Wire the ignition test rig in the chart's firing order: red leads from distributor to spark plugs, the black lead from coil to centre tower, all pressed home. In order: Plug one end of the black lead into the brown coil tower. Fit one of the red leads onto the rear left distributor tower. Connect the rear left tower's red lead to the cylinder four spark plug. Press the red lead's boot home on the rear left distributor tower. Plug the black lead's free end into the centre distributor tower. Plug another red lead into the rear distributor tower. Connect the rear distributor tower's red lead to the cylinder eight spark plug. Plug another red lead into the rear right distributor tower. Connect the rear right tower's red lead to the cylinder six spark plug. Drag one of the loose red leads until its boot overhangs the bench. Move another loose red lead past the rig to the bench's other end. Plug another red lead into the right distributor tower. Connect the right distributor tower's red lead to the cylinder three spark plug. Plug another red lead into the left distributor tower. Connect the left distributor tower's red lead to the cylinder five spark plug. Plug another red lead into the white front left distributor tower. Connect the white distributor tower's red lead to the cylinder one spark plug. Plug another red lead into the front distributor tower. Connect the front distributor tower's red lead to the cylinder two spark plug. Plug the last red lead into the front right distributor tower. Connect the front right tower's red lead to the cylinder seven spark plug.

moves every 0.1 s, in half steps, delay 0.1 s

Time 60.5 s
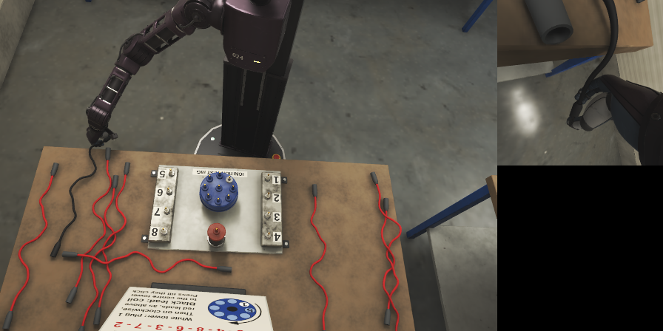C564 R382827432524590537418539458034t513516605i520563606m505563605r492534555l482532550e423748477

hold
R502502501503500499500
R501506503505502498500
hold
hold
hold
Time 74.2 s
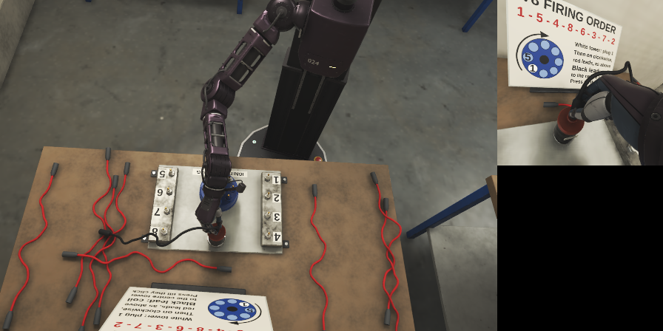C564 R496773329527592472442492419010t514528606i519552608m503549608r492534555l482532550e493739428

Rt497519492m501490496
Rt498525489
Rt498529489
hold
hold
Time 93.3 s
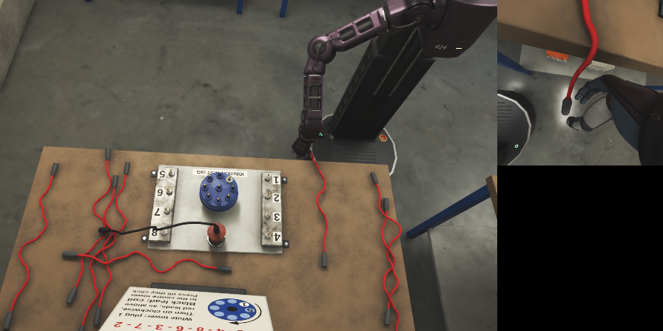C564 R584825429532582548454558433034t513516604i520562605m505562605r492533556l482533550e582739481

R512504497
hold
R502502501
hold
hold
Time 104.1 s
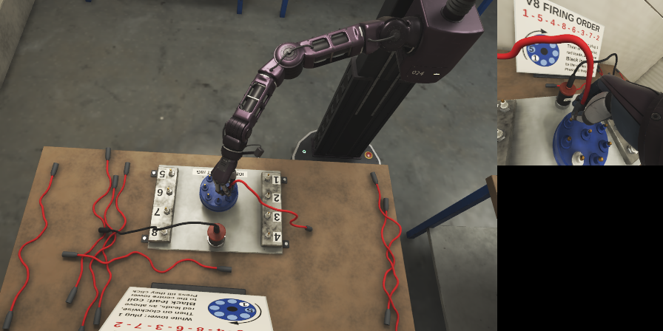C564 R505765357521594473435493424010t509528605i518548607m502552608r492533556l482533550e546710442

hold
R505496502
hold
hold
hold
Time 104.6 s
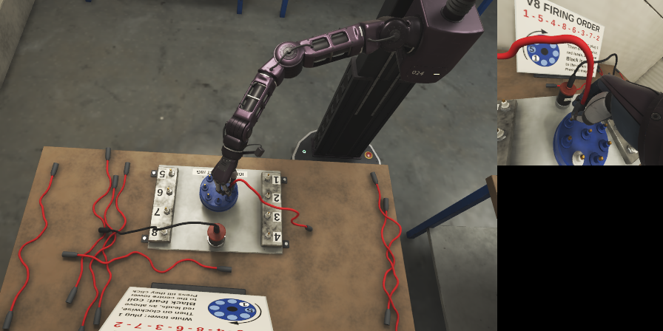C564 R505764357521594473435493424010t509528605i518548607m502552608r492533556l482533550e545710442

hold
hold
R503510499500500496500
R503522499501500494500
R504526500500500491500
R504522500501500494500
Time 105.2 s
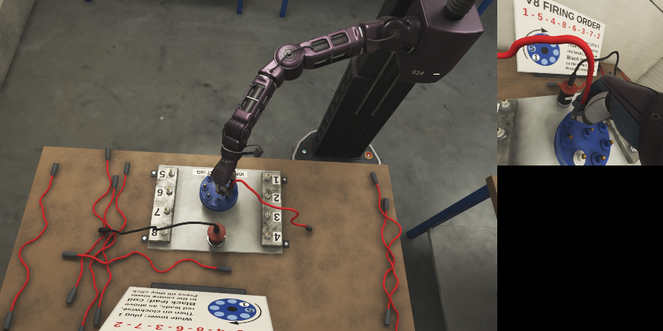C564 R505767357523593473435494424010t509528605i518548607m502552608r492533556l482533550e546712441

R505516502
R505508502
R504504502
R504502502
R502502501
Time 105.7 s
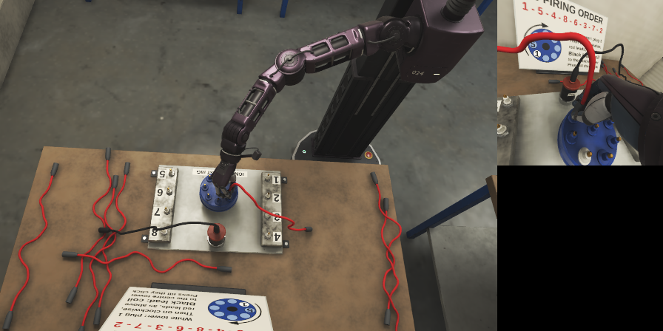C564 R505771357526593473435497424010t509528605i518548607m502552608r492533556l482533550e547715439

hold
R503500499
hold
hold
hold
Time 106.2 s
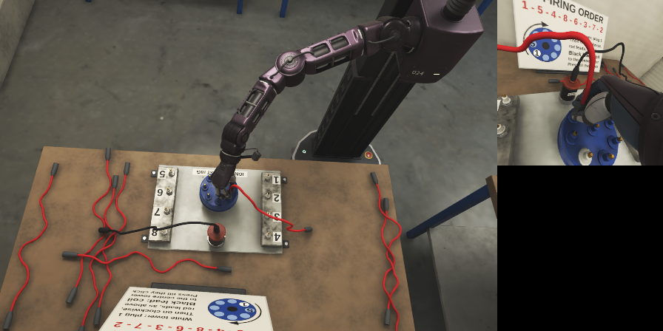C564 R505771357526593473435497424010t509528605i518548607m502552608r492533556l482533550e548715438

hold
hold
hold
hold
hold
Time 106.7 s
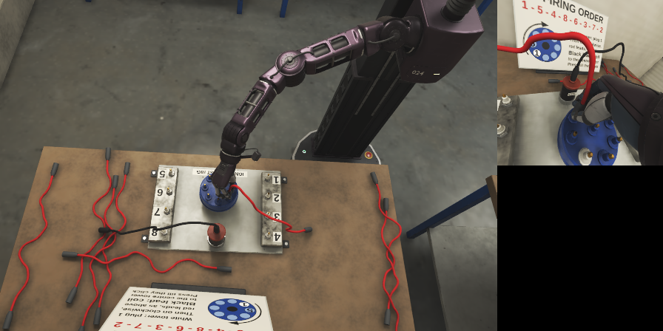C564 R505771357526593473435497424010t509528605i518548607m502552608r492533556l482533550e548715438

R504498502498500499500
hold
R504500502497500501500
R504508500
R506516501
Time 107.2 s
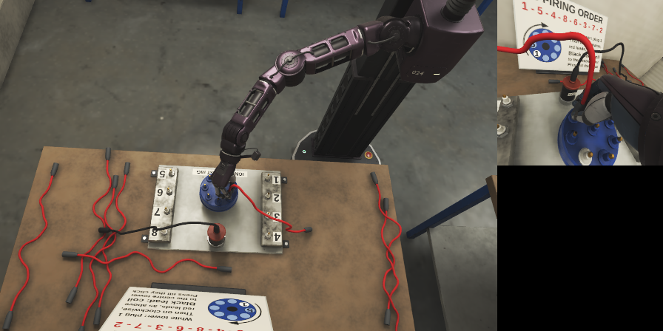C564 R505771357526592472435496424010t508528605i518548607m502552608r492533556l482533550e548715439

R506522501
R506524501
R507520499
R507518499t501508499
Rt502512498
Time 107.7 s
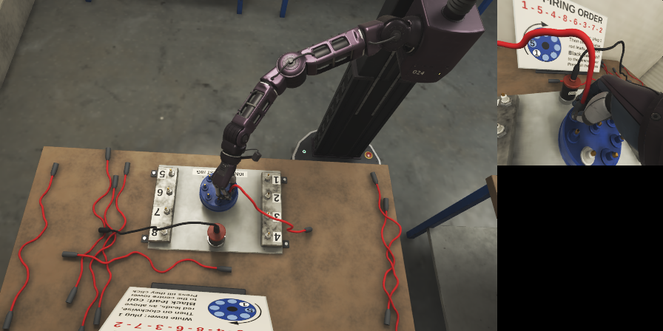C564 R505773357525592471434495425009t509528605i518548607m502552608r492533556l482533550e548717438

Rt504517496
Rt505524493
Rt506529489i499493498
R506514501t505531487
hold
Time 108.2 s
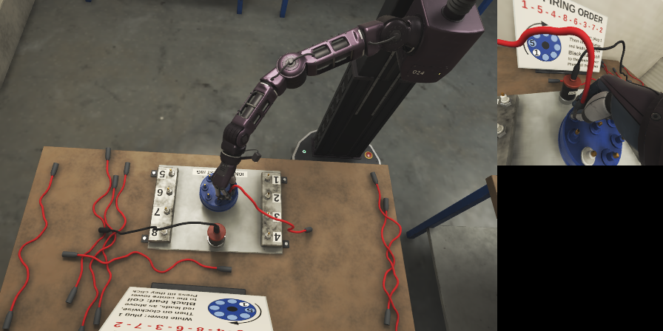C564 R505774357525592471434494425009t511528606i518548607m502552608r492533556l482533550e548717438

hold
hold
hold
hold
hold
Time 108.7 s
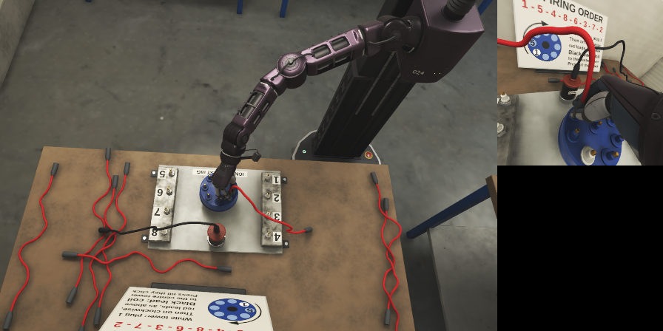C564 R505774357525592471435495425009t512530606i518550607m502552608r492533556l482533550e549717438

R505506498
R503498497
R503494497
R505492498
hold
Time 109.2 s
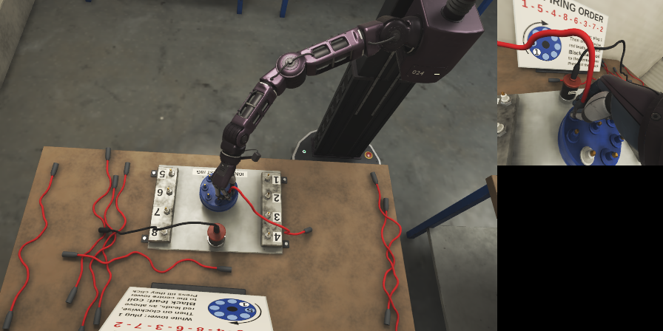C564 R505774357526593472435496424009t512530606i518550607m502552608r492533556l482533550e548717438

R504494500497500501500
hold
hold
R505496498500500500500t499503499i499492498m501490497
R502494501t500501499i500497499m500497499
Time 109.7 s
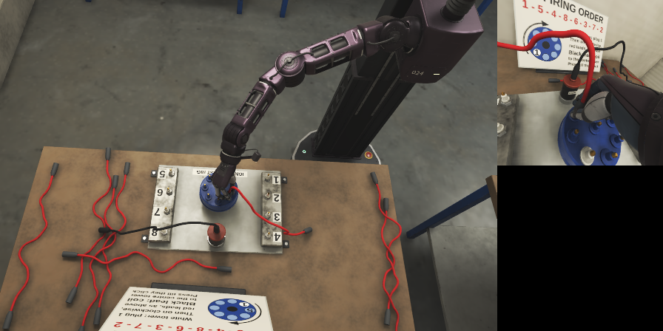C564 R505773357526592472435495424009t512530606i518550607m502552608r492533556l482533550e548716439

R491482511t501500500i500501500m500501500
R478466530t501500499i499505500m500505500
R464456552t500498500i499506500m499506500
R458452564t500488498i499514498m500514498
R465446563i501513498m502508498
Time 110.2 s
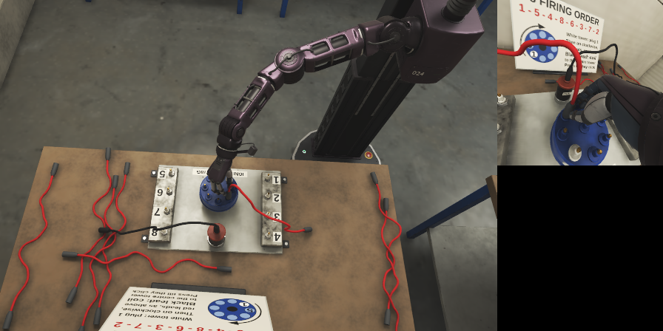C564 R501768361526592472435495424016t512526606i517554607m502556608r492533556l482533550e546713442

R479438546t500492499i502507498m503504498
R510436502t500498500i502500499m503499499
R539440458i502498500
R554446430
R553452427
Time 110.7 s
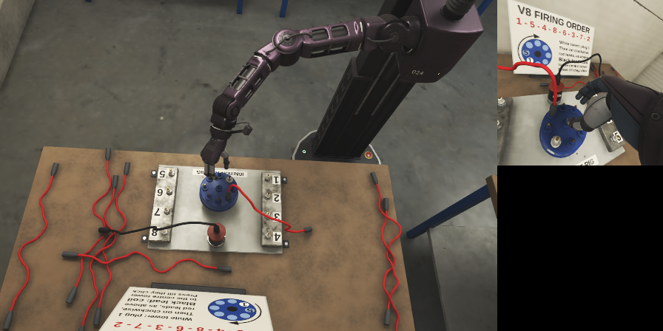C564 R500753365526593472435495424035t512516605i519563605m505563606r492533556l482533550e543704447

R536468450i500499500
R518486480
hold
hold
hold
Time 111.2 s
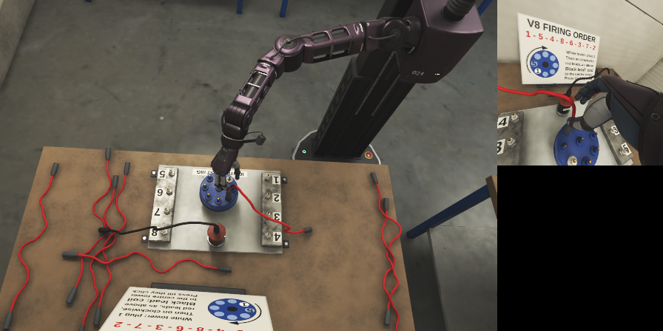C564 R506748357526593472435495424034t512516605i520562605m505563606r492533556l482533550e544705444

hold
hold
R504500500
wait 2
R502500501 B500499502
B499498508
B497495518
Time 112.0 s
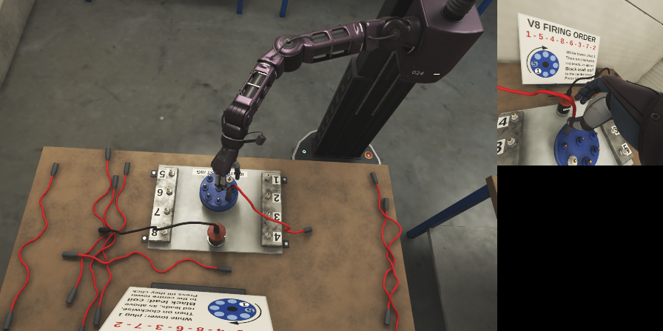C564 R506748356526593472435495424034t512516605i520562605m505563606r492533556l482533550e544705443

B495492528
B494490536
B493488545
B492485553
B491482561
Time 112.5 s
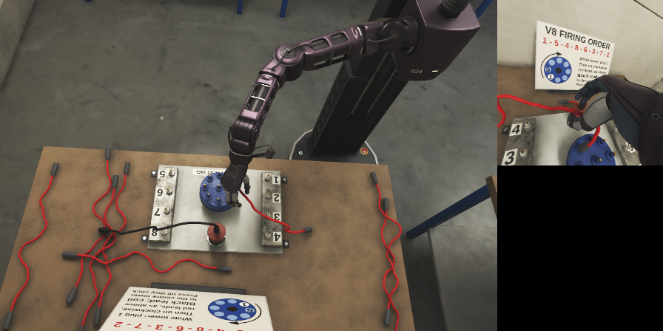C564 R517748340529592475445495416034t512516605i520562605m505563606r492533556l482533550e544705430

B491481566
B490480572
B489478576
B488477580
B488477582
